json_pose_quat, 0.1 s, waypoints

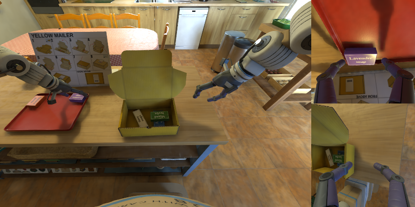R 437 -194 145, 24 34 -91, 4 -94 -34, 53, tips 0 -35 146, 0 34 147. L 563 438 34, 44 -2 -90, 5 100 0, 92, tips 0 55 146, 0 -54 147. Base. Head 0 48. Camera 104 1 482, 67 0 -75, 0 -100 0
{"right": {"position": [0.437, -0.194, 0.145], "rotation": [0.175, -0.977, 0.000, -0.125], "gripper": 0.053, "thumb": [0.000, -0.035, 0.146], "index": [0.000, 0.034, 0.147]}, "left": {"position": [0.563, 0.438, 0.034], "rotation": [0.225, 0.023, 0.974, -0.004], "gripper": 0.092, "thumb": [0.000, 0.055, 0.146], "index": [0.000, -0.054, 0.147]}, "base": [0.000, 0.000, 0.000], "head": [0.000, 0.839]}

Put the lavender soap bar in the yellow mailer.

{"right": {"rotation": [0.171, -0.977, -0.001, -0.129], "gripper": 0.052, "index": [0.000, 0.035, 0.147]}, "left": {"position": [0.564, 0.456, 0.033]}, "base": [0.000, 0.000, 0.001], "head": [-0.004, 0.831]}
